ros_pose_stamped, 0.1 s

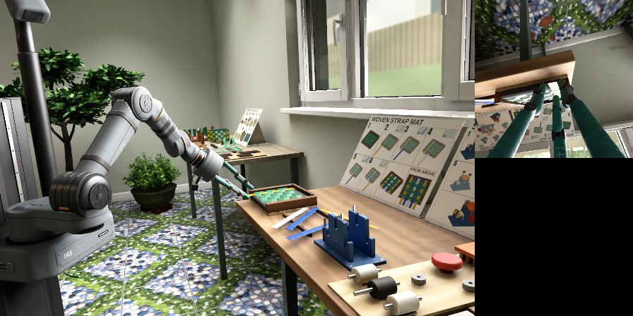R 451 506 45, 63 40 -66, -75 55 -37, 31. Base. Camera 809 -665 384, -30 94 -17, 95 29 -8
pose: {position: {x: 0.4512, y: 0.5056, z: 0.0446}, orientation: {x: -0.473, y: 0.780, z: 0.009, w: 0.409}}
gripper: {position: 0.0312}
base: {forward: 0.0000, left: 0.0000, turn_left: 0.000}

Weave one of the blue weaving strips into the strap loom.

pose: {position: {x: 0.4510, y: 0.5024, z: 0.0546}, orientation: {x: -0.473, y: 0.780, z: 0.009, w: 0.410}}
gripper: {position: 0.0342}
